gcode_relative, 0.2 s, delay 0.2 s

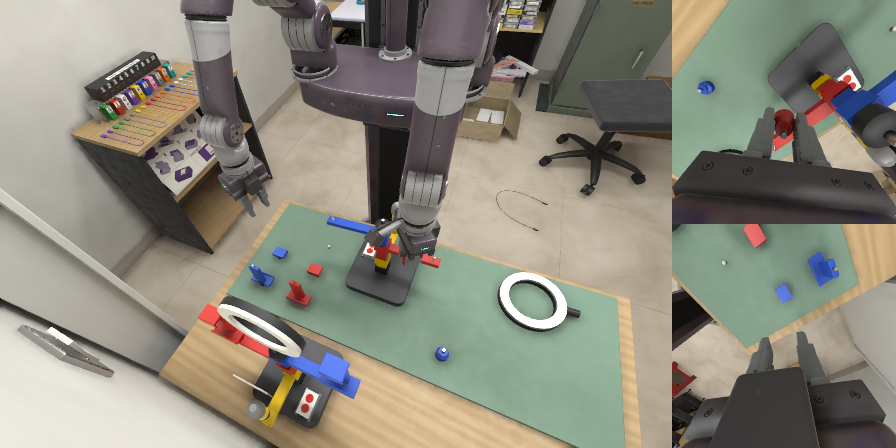R 434 -188 197, -1 0 -100, 93 -38 -1, 33. L 431 197 167, 1 -3 -100, -79 -61 1, 26. Base. Camera 806 265 765, -53 -33 -78, -41 90 -11

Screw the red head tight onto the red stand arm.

T1 G91 G1 X0.0 Y0.3 Z0.1
T2 G91 G1 X-11.5 Y16.1 Z2.9 A0.0 B0.1 C5.8 S0.5
